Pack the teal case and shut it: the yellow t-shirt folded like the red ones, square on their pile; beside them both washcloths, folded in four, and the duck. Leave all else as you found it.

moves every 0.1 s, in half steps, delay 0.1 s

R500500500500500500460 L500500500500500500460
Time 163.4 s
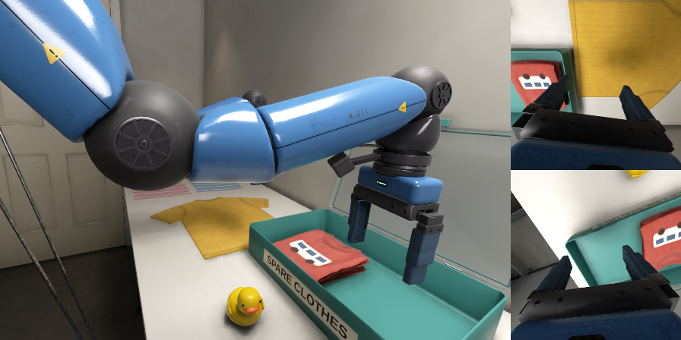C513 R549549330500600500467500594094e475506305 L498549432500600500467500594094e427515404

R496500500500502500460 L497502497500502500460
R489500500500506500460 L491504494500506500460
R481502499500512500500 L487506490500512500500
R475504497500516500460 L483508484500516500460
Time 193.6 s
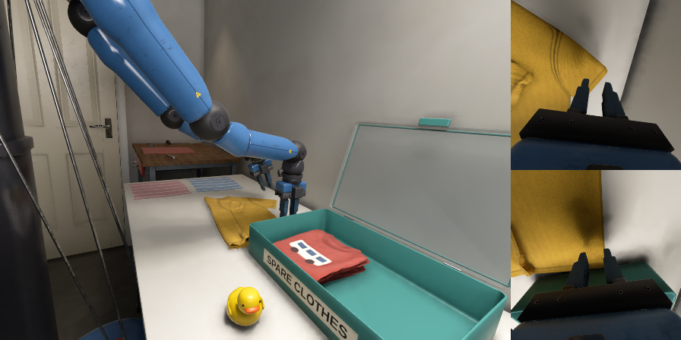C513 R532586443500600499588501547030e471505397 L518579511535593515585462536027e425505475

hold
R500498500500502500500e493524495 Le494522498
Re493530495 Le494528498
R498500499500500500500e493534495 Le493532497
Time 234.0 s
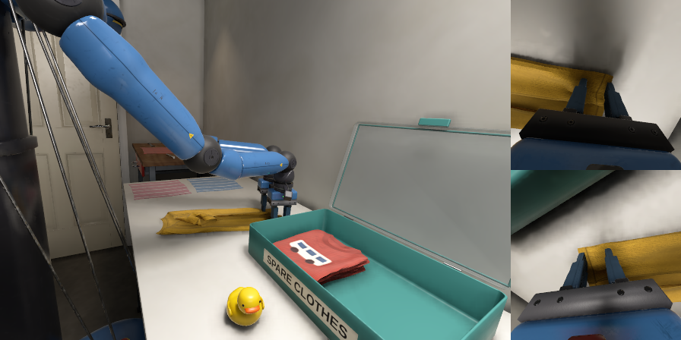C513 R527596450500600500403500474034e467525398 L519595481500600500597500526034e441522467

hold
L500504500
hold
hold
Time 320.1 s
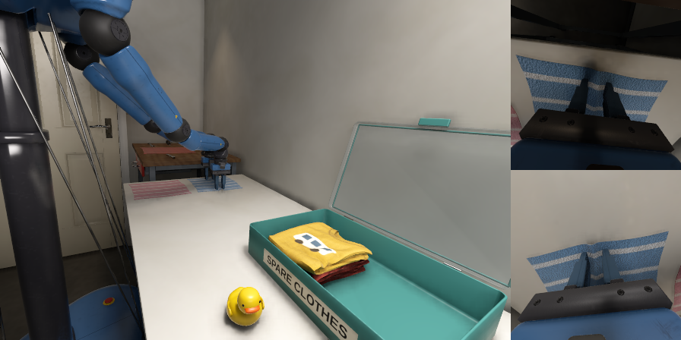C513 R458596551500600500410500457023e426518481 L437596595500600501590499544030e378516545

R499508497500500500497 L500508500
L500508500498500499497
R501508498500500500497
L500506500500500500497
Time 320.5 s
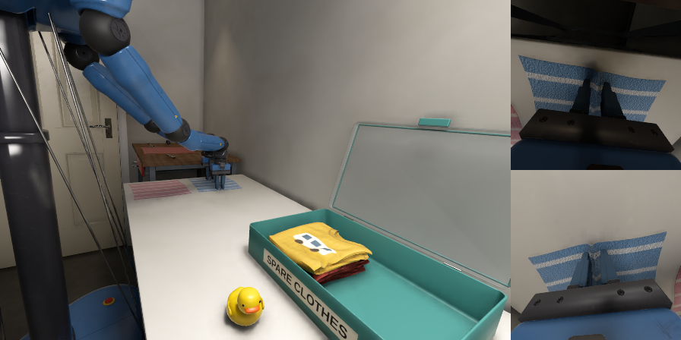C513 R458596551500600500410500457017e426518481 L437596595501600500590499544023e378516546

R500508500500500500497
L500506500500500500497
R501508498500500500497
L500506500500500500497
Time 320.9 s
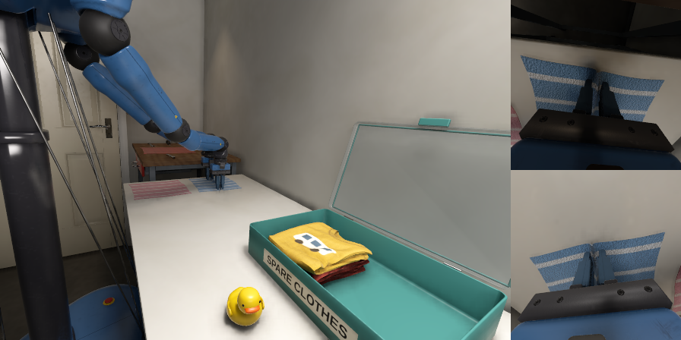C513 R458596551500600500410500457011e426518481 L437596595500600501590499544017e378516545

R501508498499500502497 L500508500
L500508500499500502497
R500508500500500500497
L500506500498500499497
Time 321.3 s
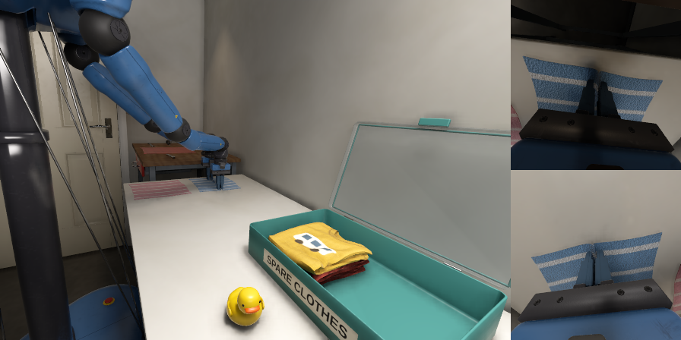C513 R458596551500600500410500457003e426517481 L437596595500600501590500544011e378516546

hold
L498506499500500500497
R501510498
hold
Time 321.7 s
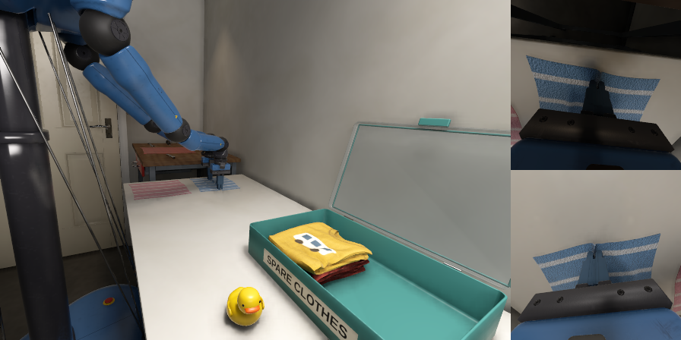C513 R458597551500600500410500457003e426518481 L438596595500600501590499544002e378516545

R501508498
L500508500
hold
hold
hold
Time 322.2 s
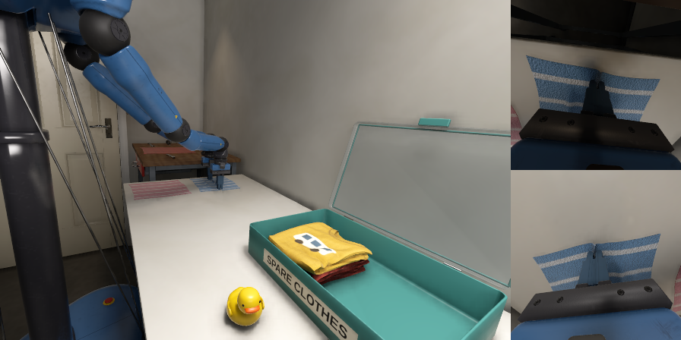C513 R458596551500600500410500457003e426518481 L438596595500600501590499544002e378516545

R501500498 L498500499
R501492498 L498492499
R500480500501498498500 L499480502501500498500
R500468500501498496500 L499468502501500496500
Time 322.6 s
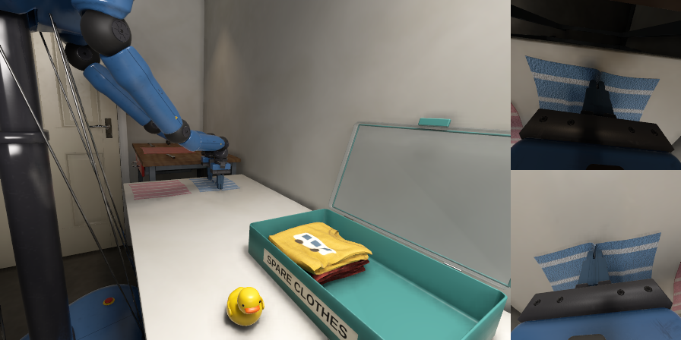C513 R459595551500600500410500457002e426518480 L438595595500600501590499544002e377517545

R499460497501500496500 L498458499501500496500
R499454497501500496500 L499452497501500496500
R501448498502500494500 L498448499502500494500
R503442499503498493500 L500444500502500494500
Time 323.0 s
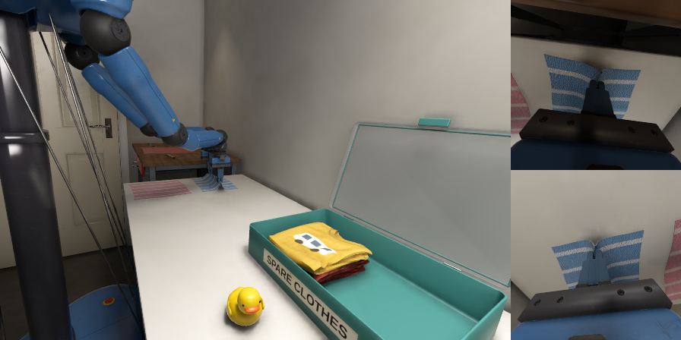C513 R458586551503600502410504456002e424521478 L437586594504600502590496544002e374521543

R505436493503498493500 L502436494503500493500
R507434488504500491500 L504432489504500491500
R511434483504500491500 L507436481506498491500
R513442479504498491500 L511440478506498491500
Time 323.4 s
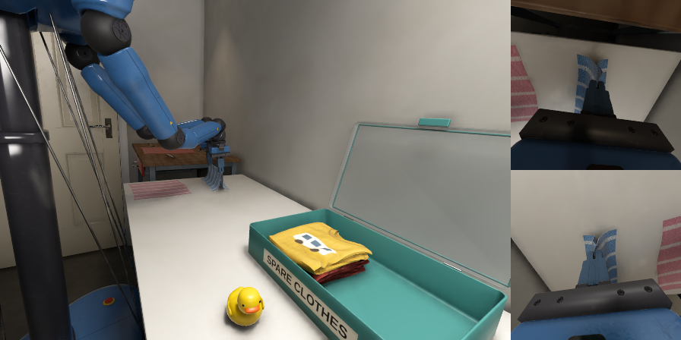C513 R460572549510599505411511456002e422524474 L438572593510599505589489544002e371524540

R516458476504498491500 L512456477504498491500
R517472474503498493500 L515472474503498493500
R520482467502498494500 L516484466502498494500
R523488460501498496500 L519490458501498496500
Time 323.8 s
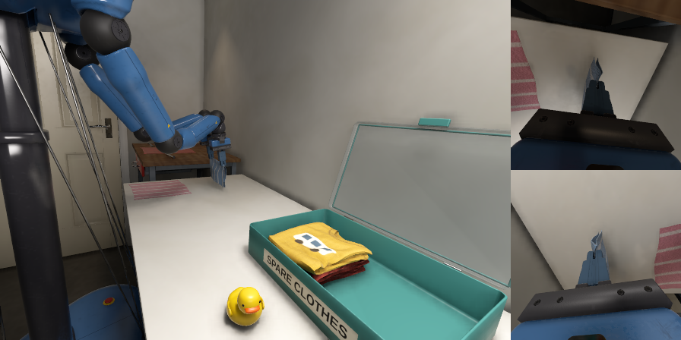C513 R463563544516598508413518455002e421527470 L441563587516598508588482545002e370526536

R526492450501498496500 L523492449501498496500
R529492443501498496500 L526492441503498497500
R531494439501498496500 L527492438503498497500
R534496438501498496500 L529494438501498496500
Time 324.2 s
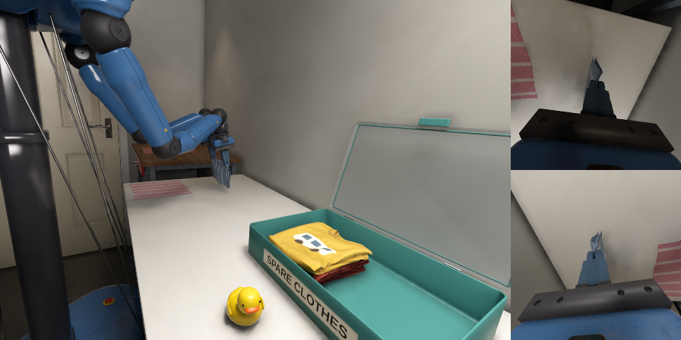C513 R469561533518598510414521454002e421532463 L446561575518598510586479546002e370529531

R533496440501498496500 L531498439501498496500
R532498442501498496500 L530498441501498496500
R531500444 L529498445
R531500445499500497500 L528500447
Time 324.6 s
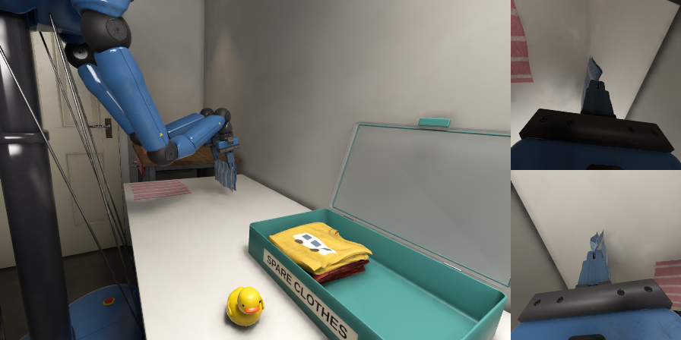C513 R476561519520597512415524453002e421535454 L453560562521597511585476547002e371530525

R532500448 L530500447
R532500448 L530500447501498498500
R532500448501498498500 L529500449
R530502447 L529502449
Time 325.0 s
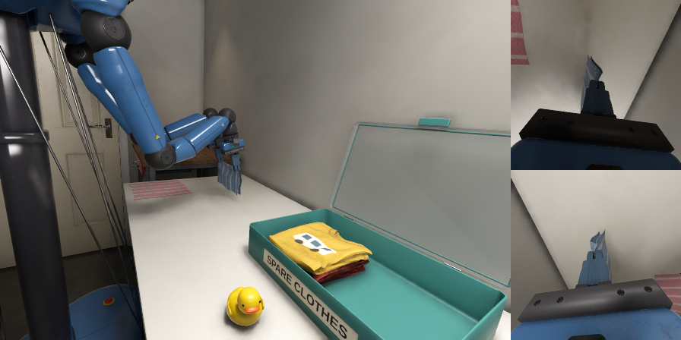C513 R483560508521597512415524452002e422537448 L459561550522597512584475548002e374529520

R529500449 L529502449
R529500449 L529500449
R528502453 L526500452
R525504458 L524502458501500498500
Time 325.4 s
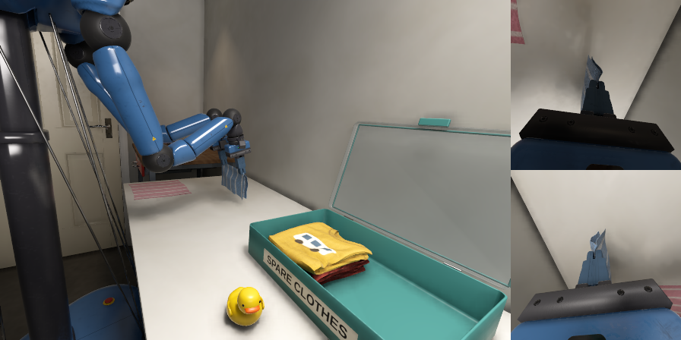C513 R490561496521597513416525452002e422539443 L466561539522597512584475548002e378528516

R522502466501500498500 L521504465
R518502471 L516502472
R513502477 L511500478
R509502484 L509500484500498500500
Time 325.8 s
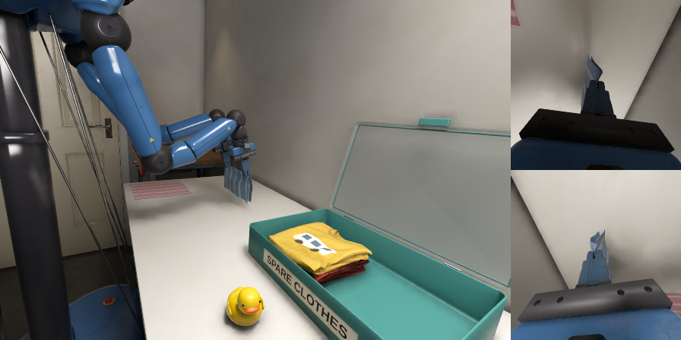C513 R494562489522597513416526452002e423539440 L470562531522597512584475548002e380526512

R504500491
L501500498
hold
hold
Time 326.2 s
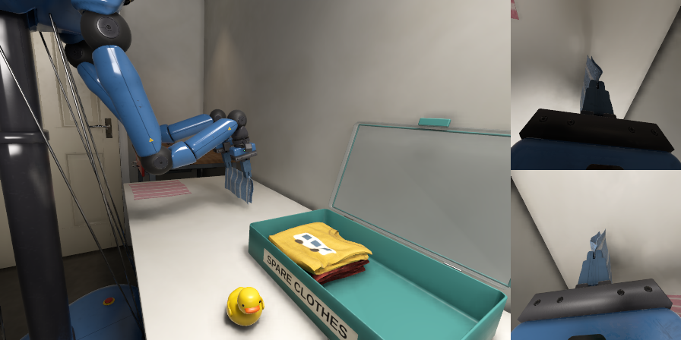C513 R495562488522597513416525452002e423539439 L471562530522597512584475548002e381526511

hold
hold
hold
hold
hold
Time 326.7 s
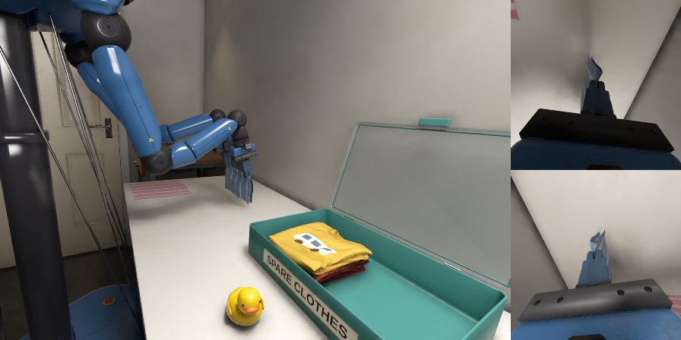C513 R495562488522597513416525452002e423539439 L471562530522597512584475548002e381526511

R500500500 L497500501
R496504499 L496504499
R493510495 L493510497
R490516494501498498500 L489516496501500498500
R486518492 L486520492
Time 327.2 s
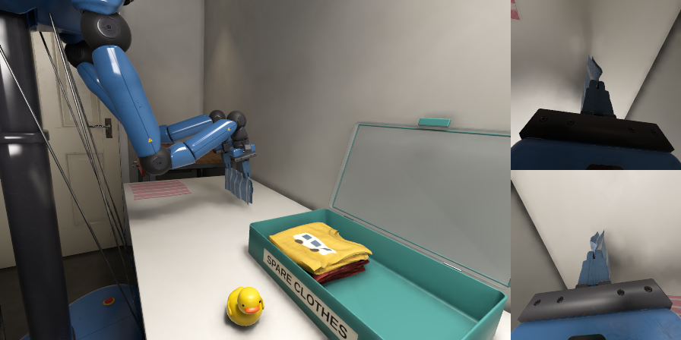C513 R494563487522597513416525452002e422540439 L470563529522597512584475548002e380527511

R480522490499500497500 L480522490503500499500
R477526487 L477526488503500499500
R476524486501500496500 L474526485503500497500
R473522482504500495500 L472522484
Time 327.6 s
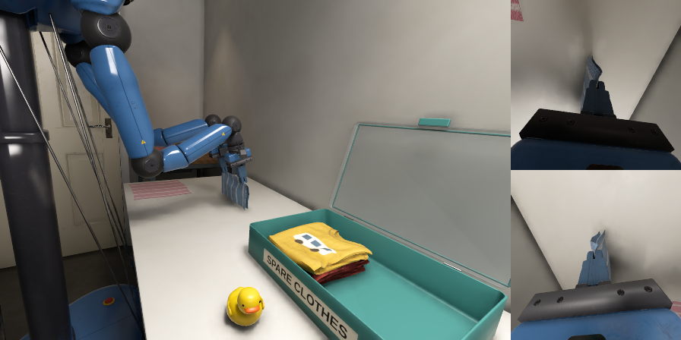C513 R490568485523596513417526451002e416541435 L466568527523596513584473548002e375530510

R469518481504500495500 L468518483501500496500
R467516480502500494500 L467516480502500494500
R465516479502500494500 L465516479505500493500
R465516479502500494500 L464516481504500495500
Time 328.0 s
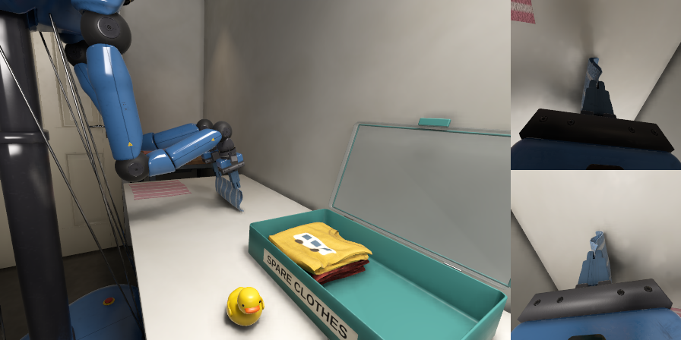C513 R484572481527595515418531452002e407543429 L460573523526595515583470547002e366535507

R467516480502500494500 L464518481504500495500
R469518481505500493500 L469518481505500493500
R471522482505500493500 L470522484503500493500
R471524482503500493500 L470524484503500493500
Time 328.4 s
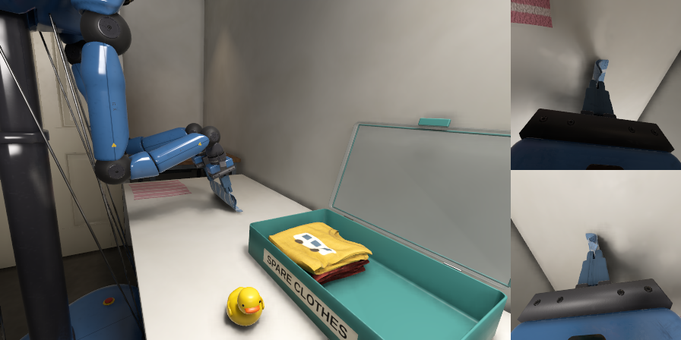C513 R476576477531593518419536453002e396544421 L452576519531593518581464546002e356539505

R470524484503500493500 L470524484505500493500
R472526484506500491500 L470526484506500491500
R473528482506500491500 L472526484506500491500
R471526482503500493500 L472526484505500493500
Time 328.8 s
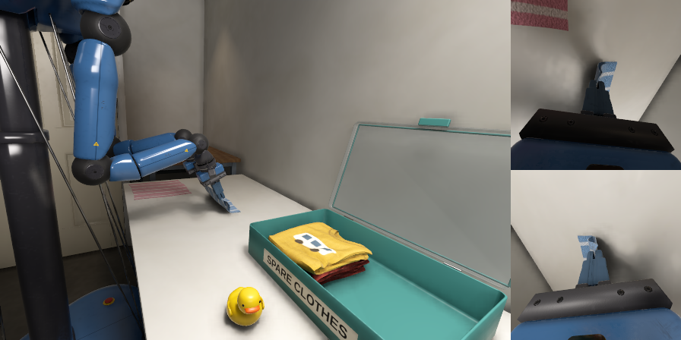C513 R470582474536591521422542454002e386543413 L446582515536591521579458545002e345542504

R472526484503500493500 L472526484505500493500
R472526484505500493500 L472526484503500493500
R473524482505500493500 L472526484503500493500
R474522483503500493500 L472524484505500493500
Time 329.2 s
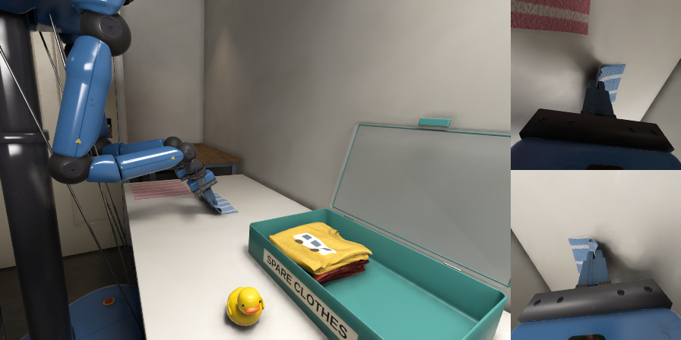C513 R464588470541588524424547455002e378540406 L439588512541588524576452544002e335544503

R477520487502500494500 L476520486504500495500
R481516488504500495500 L480516490501500496500
R487514490 L486512492501500496500
R490510494501500498500 L489510496
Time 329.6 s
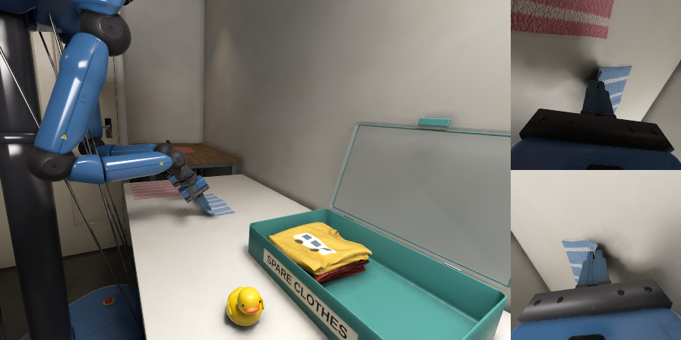C513 R459592467545585526426552457002e372537400 L434592509545585526574448542002e328544504

R494504498
hold
L500500500
hold
R501500498500500500518 L500498500500500500518
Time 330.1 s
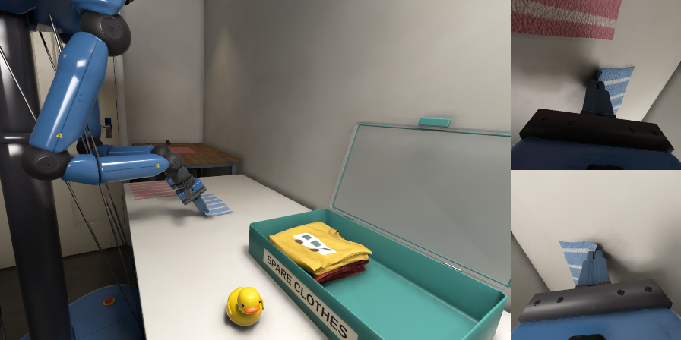C513 R457594466546585526427553457002e370536398 L433594508546585526574447542002e327544504

R501498498
R500496500 L500496500
R500494500 L498494499
R498492499 L498492499
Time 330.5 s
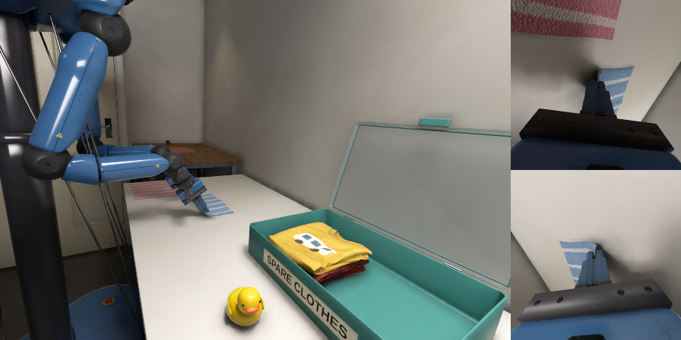C513 R457593466545585527427553457011e370536398 L433593508546585526574447542010e327544504

R493490495 L493490495
R488488493499502502500 L488488493499500502500
R480488490496502505500 L480488490498500506500
R476486486495500507500 L476486486497500507500
